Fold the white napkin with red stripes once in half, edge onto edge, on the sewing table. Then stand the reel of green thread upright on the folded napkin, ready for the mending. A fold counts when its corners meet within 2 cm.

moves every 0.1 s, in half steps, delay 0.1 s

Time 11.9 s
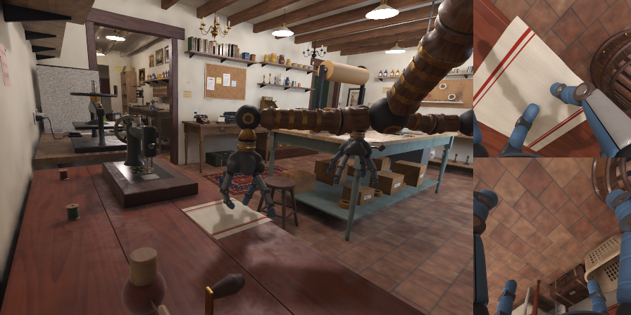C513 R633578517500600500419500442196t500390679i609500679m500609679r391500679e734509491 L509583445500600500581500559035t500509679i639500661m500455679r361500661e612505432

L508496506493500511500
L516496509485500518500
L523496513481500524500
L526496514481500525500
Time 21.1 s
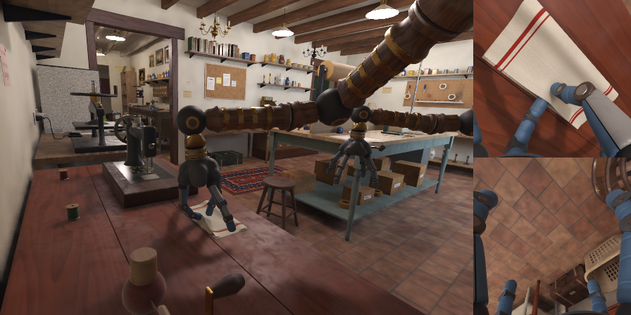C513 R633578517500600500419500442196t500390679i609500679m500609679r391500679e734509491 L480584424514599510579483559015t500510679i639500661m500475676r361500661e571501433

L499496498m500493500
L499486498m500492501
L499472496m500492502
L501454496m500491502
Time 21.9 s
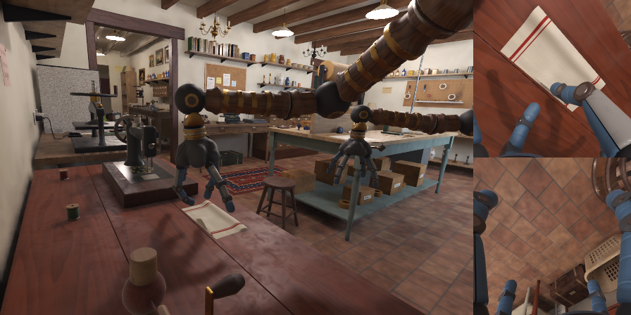C513 R633578517500600500419500442196t500390679i609500679m500609679r391500679e734509491 L478570424513599511578483560032t500510679i639500661m500458678r361500661e571496436

L409476487508482516500m500492500
L399494488508480518500m500492500
L399500488507480521500m500494500e447486486
L399502488507480521500e451486485
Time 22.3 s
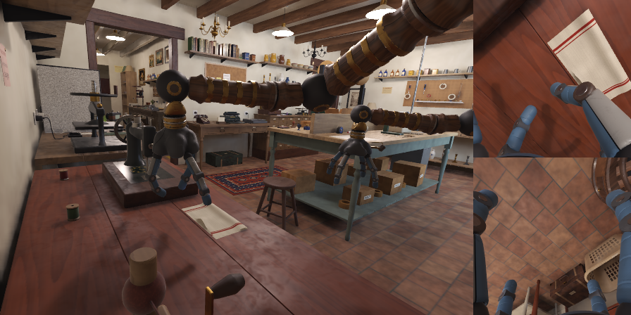C513 R633578517500600500419500442196t500390679i609500679m500609679r391500679e734509491 L457563422499599516571489570042t500510679i639500661m500448679r361500661e560491436

L399502490507480521500e449490481
L399502490508480523500e453494480
L397502491508480523500
L399502490508478523500
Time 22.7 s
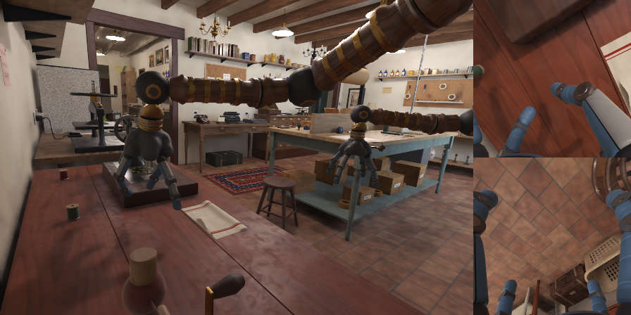C513 R633578517500600500419500442196t500390679i609500679m500609679r391500679e734509491 L434563420482596520561495579044t500510679i639500661m500446679r361500661e548488432

L399504490510478522500
L399504490510480522500
L399502490508480523500e454496469
L402502491508480523500e455494469
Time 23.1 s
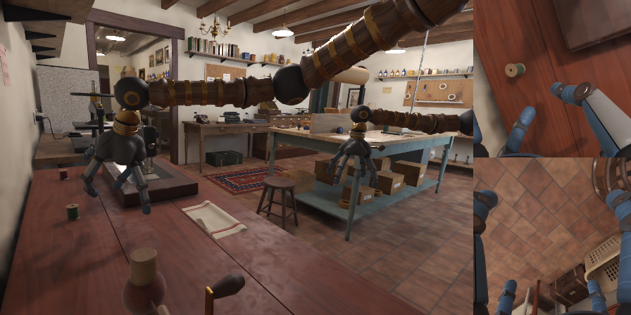C513 R633578517500600500419500442196t500390679i609500679m500609679r391500679e734509491 L411564418466591521548498588044t500510679i639500661m500446679r361500661e537487426

L406504492507480521500e456496464
L416502490506482519500e461498465
L430502492506486517500e466500467
L448500497505490513500
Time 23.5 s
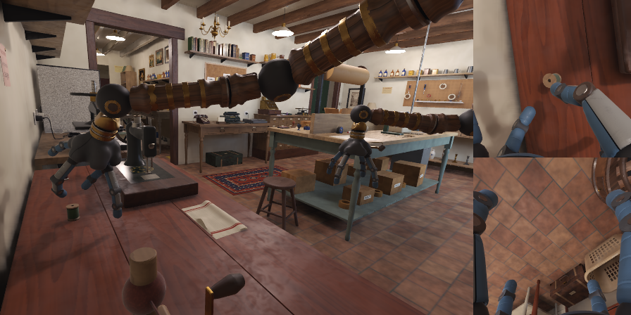C513 R633578517500600500419500442196t500390679i609500679m500609679r391500679e734509491 L392564417453586519537499593044t500510679i639500661m500446679r361500661e527485418

L468500498503494509500
L485498499503496508500
L497498499501498504500
hold
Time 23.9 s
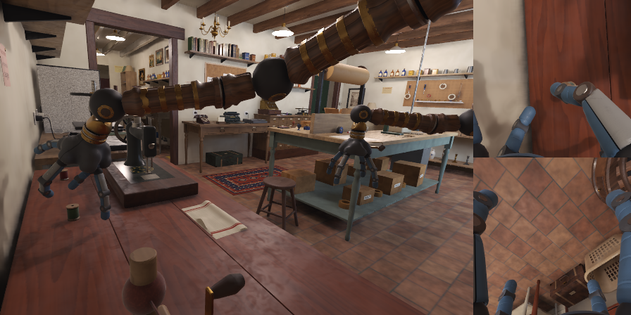C513 R633578517500600500419500442196t500390679i609500679m500609679r391500679e734509491 L383564416446582518532500595044t500510679i639500661m500446679r361500661e523485414

hold
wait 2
L504500501
hold
L502498499
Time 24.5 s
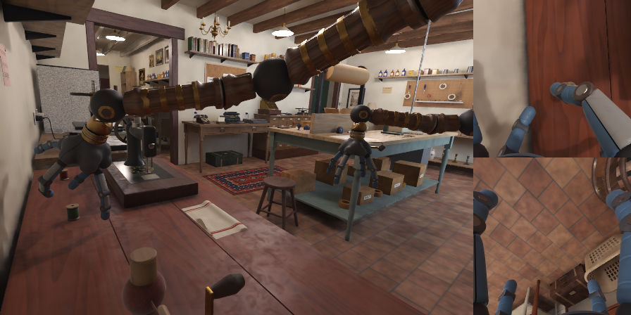C513 R633578517500600500419500442196t500390679i609500679m500609679r391500679e734509491 L384565416445582518532500595044t500510679i639500661m500446679r361500661e524485415

hold
hold
Lt500504500i499500500m500505500r501500500
Lt500507500i490500507m500508500r510500507
Lt500507500i488500508m500508500r512500508
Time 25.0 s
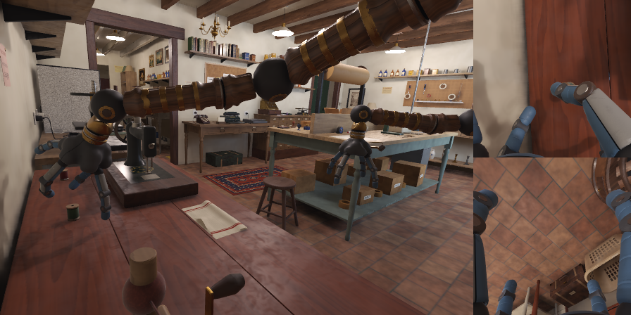C513 R633578517500600500419500442196t500390679i609500679m500609679r391500679e734509491 L383565416445582518532500595044t500511679i638500662m500448679r362500662e524485415

Lt500507500i488500508m500506500r512500508
Lt500507499i488500507r512500507
Lt500507499i487500506r513500506
Lt500507499i487500506r513500506
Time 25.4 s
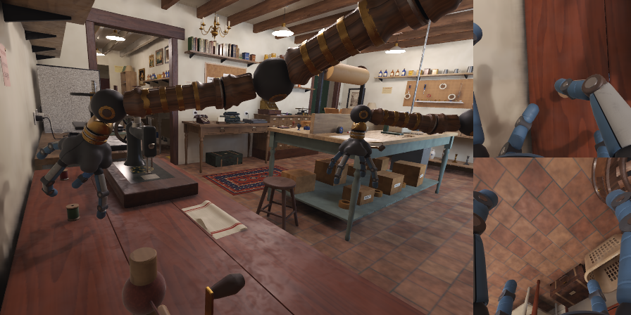C513 R633578517500600500419500442196t500390679i609500679m500609679r391500679e734509491 L384565416445582518532500595045t500519679i626500670m500454679r374500670e524485415

Lt500507498i487500505r513500505
Lt500508499i487500505r513500505
Lt500510500i489500503r513500504
Lt500513502i491500502r513500504
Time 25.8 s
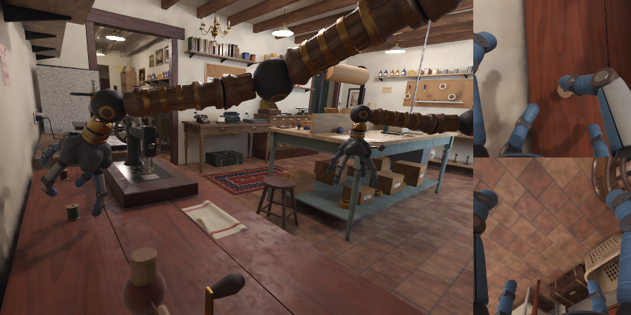C513 R633578517500600500419500442196t500390679i609500679m500609679r391500679e734509491 L384565416445582518532500595055t500530677i608500677m500455679r392500677e524485415

Lt500513502i494500501r514500503
Li494500501r514500503
Lr514500502
Lt500502500r514500502
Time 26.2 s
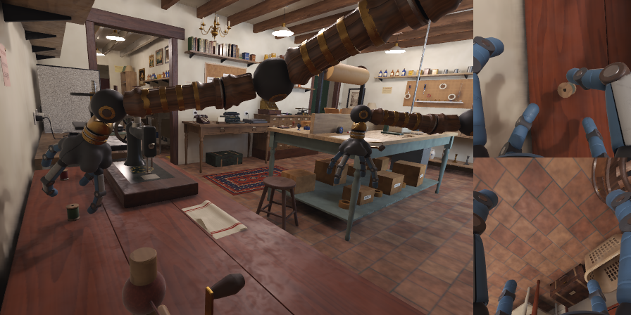C513 R633578517500600500419500442196t500390679i609500679m500609679r391500679e734509491 L383565416445582518532500595068t500543679i601500679m500455679r406500681e524485415

Li498500500r514500501
Lr514500501
Lr514500500
Lr514500500
